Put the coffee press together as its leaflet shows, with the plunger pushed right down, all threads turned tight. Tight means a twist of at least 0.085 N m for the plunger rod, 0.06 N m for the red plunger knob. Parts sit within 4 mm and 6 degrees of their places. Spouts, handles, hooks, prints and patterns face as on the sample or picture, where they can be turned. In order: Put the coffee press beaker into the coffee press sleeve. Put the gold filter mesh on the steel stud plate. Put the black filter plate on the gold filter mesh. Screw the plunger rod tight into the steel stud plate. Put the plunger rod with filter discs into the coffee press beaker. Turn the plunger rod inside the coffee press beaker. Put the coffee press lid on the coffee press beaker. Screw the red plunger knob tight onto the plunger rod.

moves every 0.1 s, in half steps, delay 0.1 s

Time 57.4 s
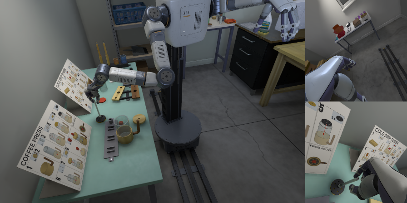C539 R403655452500600500403501526008t516530624i515564625m507544574r490540566l478539560e506623451 L599558409500600500458500591096t515512623i521394624m504394625r487393622l472396602e642539488

R499502502500384500500
R500502500498386499500
R500502500498386499500
R502500501498386499500
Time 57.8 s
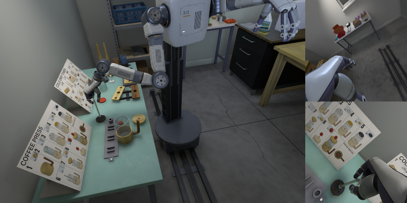C539 R402655452500600501413500450009t515530624i515563625m507544574r490540566l478539560e499636468 L599558409500600500458500591096t515512623i521394624m504394625r487393622l472396602e642539488

R502500501498384499500
R502500501499384497500e388514589
R499502502499384497500
R499500502499384497500e375488607
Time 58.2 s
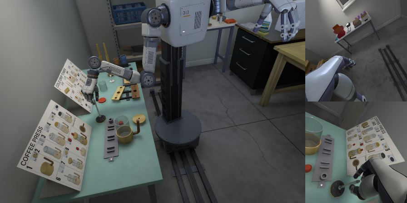C539 R403655452499600501473500404009t515530624i515563625m507544574r490540566l478539560e480642486 L599558409500600500458500591096t515512623i521394624m504394625r487393622l472396602e642539488

R499500502499384497500e365470629
R501500503501384498500e355444637
R499502504502384497500e353416614
R499502504502386497500e355394582
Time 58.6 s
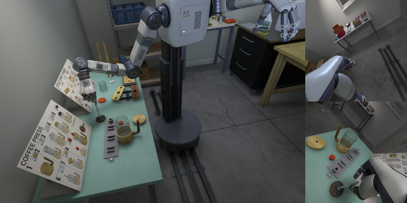C539 R403655452498600500549501413009t515530624i515563625m507544574r490540566l478539560e455637509 L599558409500600500458500591096t515512623i521394624m504394625r487393622l472396602e642539488

R498502503502386497500e363376548
R499500502501386498500e375366516
R499500502501394498500e395366488
R499500502501430498500
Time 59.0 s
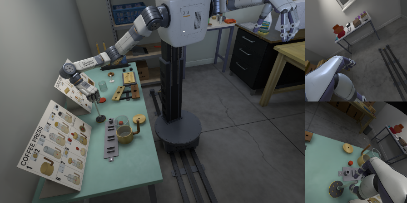C539 R403655452499600500596501472009t515530624i515563625m507544574r490540566l478539560e428615520 L599558409500600500458500591096t515512623i521394624m504394625r487393622l472396602e642539488

R498500503501470498500e473460487
hold
hold
hold
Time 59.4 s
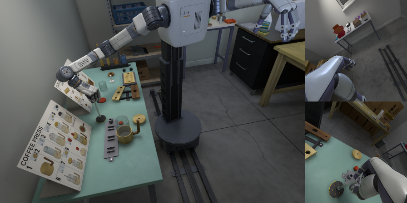C539 R403655453500600500600500494009t515530624i515563625m507544574r490540566l478539560e420603518 L599558409500600500458500591096t515512623i521394624m504394625r487393622l472396602e642539488

R496502499
R493504500
R494502498
hold
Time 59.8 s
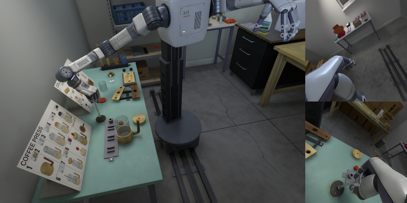C539 R402655453500600500600500494009t515530624i515563625m507544574r490540566l478539560e420603517 L599558409500600500458500591096t515512623i521394624m504394625r487393622l472396602e642539488

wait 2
Rt500505500i500496500
hold
Rt500505500i500496500
Rt500505500i500496500
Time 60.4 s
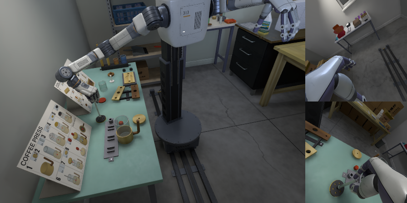C539 R401655453500600500600500494004t515533624i515561625m507544574r490540566l478539560e420603517 L599558409500600500458500591096t515512623i521394624m504394625r487393622l472396602e642539488

Rt500504500i500496500
Rt500505500i501496500
Rt500503499
Rt501508497i501492497m500500498r500500498l501500498
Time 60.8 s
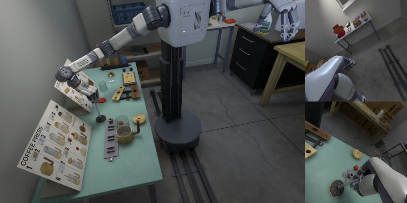C539 R401655453500600500600500494000t515537625i516558626m507544574r490540566l478539560e420603517 L599558409500600500458500591096t515512623i521394624m504394625r487393622l472396602e642539488

Rt501514494i502486494m500500497r500500497
Rt502516494i503485494m500500497r500500497l501500497
R500502500500508500500m500500497r500500497
R500502500500522500500m500500497r500500497l501500497
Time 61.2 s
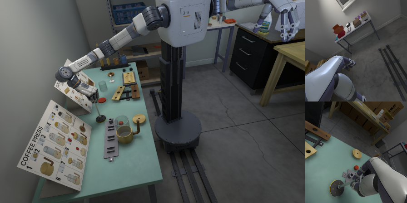C539 R401655453500600500600500493000t515538624i517556625m507544571r490540563l479539557e420603517 L599558409500600500458500591096t515512623i521394624m504394625r487393622l472396602e642539488

R500504500500550500500m500500497r500500497
R500504500500584500500m500500497r500500497l500500498
R500506500500610500500m500500497r500501497l500500498
R501506503500622500500
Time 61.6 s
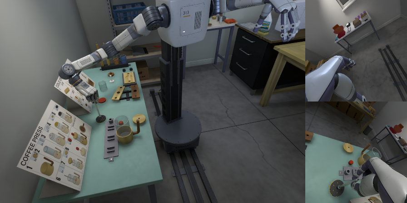C539 R402656453500600501589500455000t514538624i518556625m507544567r490540559l479539554e424607523 L599558409500600500458500591096t515512623i521394624m504394625r487393622l472396602e642539488

R500506500500624500500t505515495m500500497r500501498l500501498
R500508500499622502500
R500508500499622502500
R500508500499620502500t506515495m500501498r499501499l500501499
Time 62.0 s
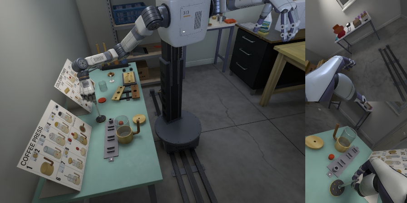C539 R402656453500600501527501404000t513538624i518556625m507544564r490541557l479540552e437617538 L599558409500600500458500591096t515512623i521394624m504394625r487393622l472396602e642539488

R500510500498622499500e589562511
R499510497498622499500e593572480
R499510497500624500500t506515495r500502499l500501499e592576448
R499510497502622501500e582572422
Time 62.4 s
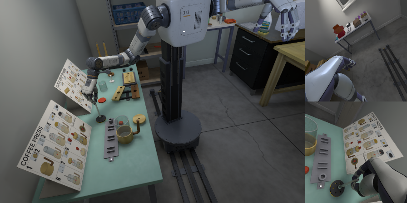C539 R402656453501600499449500414000t514538624i518556625m507545562r490542556l478541551e453629541 L600558409500600500458500591096t515512623i521394624m504394625r487393622l472396602e642539488

R499510497502622501500
R499510497503624499500
R499510497503622499500t507516495
R498510499503624499500
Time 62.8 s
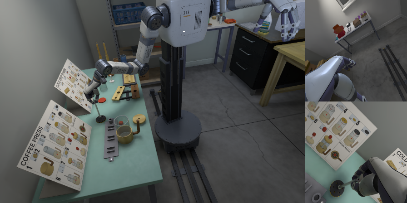C539 R401656453500600499402500479000t514538624i518556625m507545562r490543556l478542551e467641524 L600558409500600500458500591096t515512623i521394624m504394625r487393622l472396602e642539488

R498510499503622499500
R498510499503622499500e538494341
R498510499503624499500e555474311
R498510499501622498500e559446294
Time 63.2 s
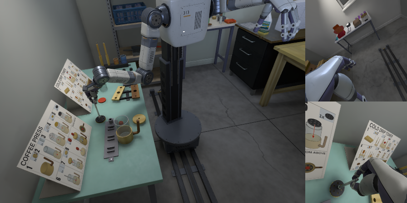C539 R401656453499600499418500558000t516538624i518556625m507545562r490543556l478542551e475643496 L600558409500600500458500591096t515512623i521394624m504394625r487393622l472396602e642539488

R501510498502622497500e539414298
R503510499504622498500e511386316
R502510501504622498500e479366340
R500510500502622497500e448352368
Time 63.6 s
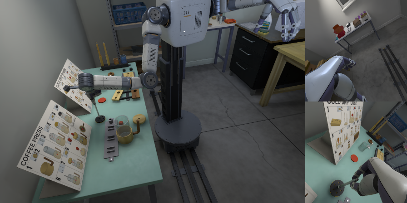C539 R401656453499600499488501599000t516538624i518556625m507545562r490543556l478542551e482629458 L600558409500600500458500591096t515512623i521394624m504394625r487393622l472396602e642539488

R501510498502594497500e442380417
R502510497501552498500e463432461
R501510498501518498500
hold
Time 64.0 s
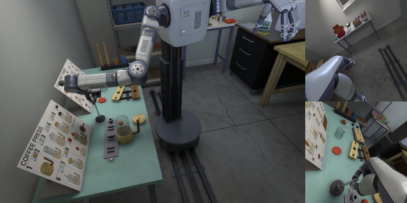C539 R401656453499600500540500592000t517538624i518556625m507545562r490543556l478542551e474606439 L599558409500600500458500591096t515512623i521394624m504394625r487393622l472396602e642539488

hold
R501506498t504512496i500490496
R501500498t501504499i500496499e504488491
R501498498t499499500i500501500e504480486
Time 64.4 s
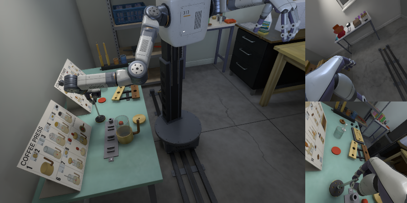C539 R401656453500600500540500591000t517538625i517556625m507545562r490543556l478542551e473606439 L599558409500600500458500591096t515512623i521394624m504394625r487393622l472396602e642539488

R501496498500492500500t500497500i501503500e508478484
R498496499500456500500t500495500i501504500e538486482
R500498500500416500500t499493500i499506500m500499505r500498504l501498504
R501498498500390500500t499495500i498504500m500498507r500499503l500499503e600532504
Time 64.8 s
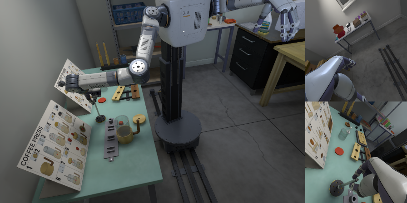C539 R401655453500600500523500597004t517534625i518560625m507545562r490543556l478542551e476602436 L599558409500600500458500591096t515512623i521394624m504394625r487393622l472396602e642539488

R503498499500386500500m500499508r500498506l501498505
R500498500500386500500t499500500i498500500m499500506r500499503l500499503
R500500500502384501500m500500502
R500500500501384503500m500500502r500500502l500500502
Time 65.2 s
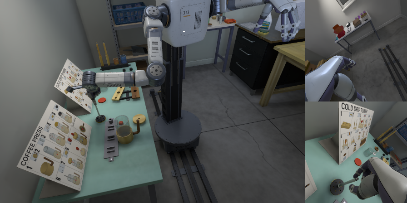C539 R401655452501600499449501586008t516530625i516563625m506543572r490541562l478539556e495609438 L599558409500600500458500591096t515512623i521394624m504394625r487393622l472396602e642539488

R500500500499384502500m500500502
R499500502499386502500r500500502l501500502e530558556
R499500502501386503500m500500502r500500502l501500502
R500500500502384501500r500500502
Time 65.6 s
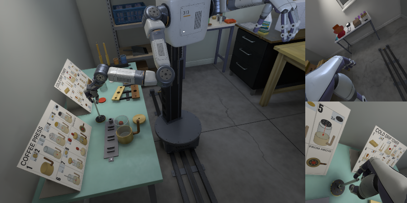C539 R401655452500600500403500525008t515530625i515563625m506543573r490541564l479539558e506618446 L599558409500600500458500591096t515512623i521394624m504394625r487393622l472396602e642539488

R500500500500384500500
R500500500498384499500r500499501
R500500500498384499500r500499501
R500500500498382499500
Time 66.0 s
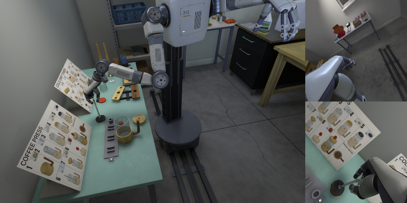C539 R401655452499600501413500450008t515530625i515563625m507543574r490541566l479539559e500633463 L599558409500600500458500591096t515512623i521394624m504394625r487393622l472396602e642539488

R500502500499382497500
R502502501499384497500e387522588
R502500501499384497500
R499500502499384497500e378498609
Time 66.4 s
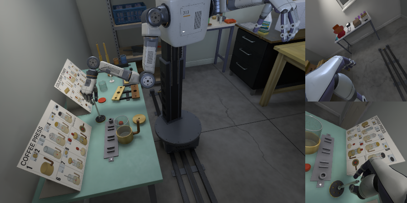C539 R402655452499600501474500403008t515530625i515563625m507543574r490540566l479539559e480640480 L599558409500600500458500591096t515512623i521394624m504394625r487393622l472396602e642539488

R499498502499384497500e367480633
R499500504499384497500e362456641
R499500504501384496500e358428622
R501502503502384497500e360404592
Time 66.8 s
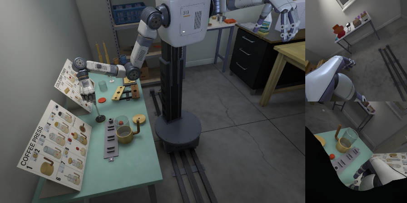C539 R401655452498600500551501414008t515530625i515563625m507543574r490540566l479539559e456637504 L599558409500600500458500591096t515512623i521394624m504394625r487393622l472396602e642539488

R501502503502386497500e367386561
R501500503501386498500e376372528
R498500503501394498500e395374500
R498500503501428498500e433412489
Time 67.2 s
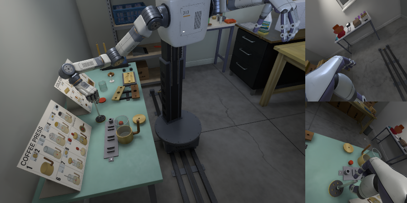C539 R402655452499600500597501474008t515530625i515563625m507543574r490540566l479539559e430617517 L599558409500600500458500591096t515512623i521394624m504394625r487393622l472396602e642539488

hold
R502500501501494498500
hold
R500500500
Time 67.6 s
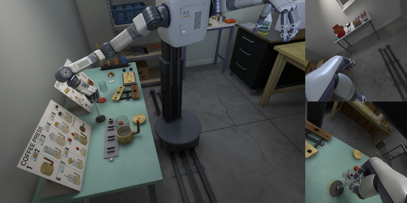C539 R402655453500600500600500496008t515530625i515563625m507543574r490540566l479539559e421606516 L599558409500600500458500591096t515512623i521394624m504394625r487393622l472396602e642539488

R497502501t500506500i501495500
R496502502e495490504
R496502502t500506500i501495500e494488506
Rt500506500i500495500e496492502
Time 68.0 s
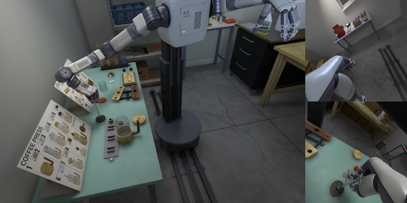C539 R401655453500600500600500496001t515535625i516559626m507543574r490540566l479539559e421605516 L599558409500600500458500591096t515512623i521394624m504394625r487393622l472396602e642539488

Rt500506500i500495500
Rt500504499i500496499
R500502500500508500500t501509496i502491496m500500498r500500498l500500499e501498510
R500504500500524500500t502515494i503485494m500500497r500500497l500500497e503500521
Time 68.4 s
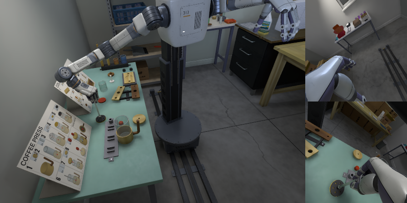C539 R401655453500600500600500496000t515537625i516557626m507543574r490540566l479539559e421604516 L599558409500600500458500591096t515512623i521394624m504394625r487393622l472396602e642539488

R500504500500552500500t502516493i503484493m500500497r500500497l501500497
R499504502500586500500t502516494m500500497r500500497
R502504501499610502500m500500497r500500497l501501498e559562575
R500506500499620502500i502485494m500500497r500500497l500500498
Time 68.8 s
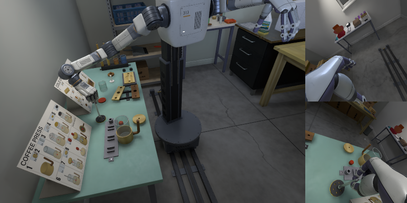C539 R401656453500600501589500455000t514538624i517556625m507543570r490540562l479539556e423607523 L599558409500600500458500591096t515512623i521394624m504394625r487393622l472396602e642539488

R500506500500622500500m500500497r500500497l500500498
R500506500498622499500m500500497r500500497l500500498
R500508500500622500500
R500508500499622502500t504516494m500500497r500501498l500501498
